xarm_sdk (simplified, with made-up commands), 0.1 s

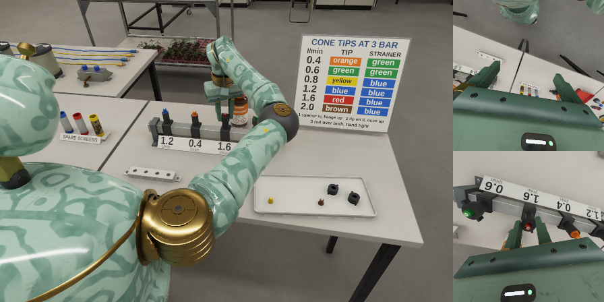R 590 -276 128, 0 0 -100, -33 94 0, 28. L 292 166 372, 1 0 -100, 0 100 0, 110. Base. Camera -195 -344 674, 75 6 -66, 5 -100 -4
right.set_servo_cartesian([589.9, -276.5, 128.2, 179.9, 0.2, -160.4])
right.set_gripper_position(215)
left.set_servo_cartesian([291.7, 165.8, 371.7, 179.7, 0.4, -179.9])
left.set_gripper_position(850)
base.move(0.0, 0.0, 0.0)

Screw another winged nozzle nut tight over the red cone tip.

right.set_servo_cartesian([588.6, -275.6, 126.7, 179.5, -0.1, -170.9])
right.set_gripper_position(178)
left.set_servo_cartesian([291.1, 165.8, 371.8, 179.7, 0.4, -179.9])
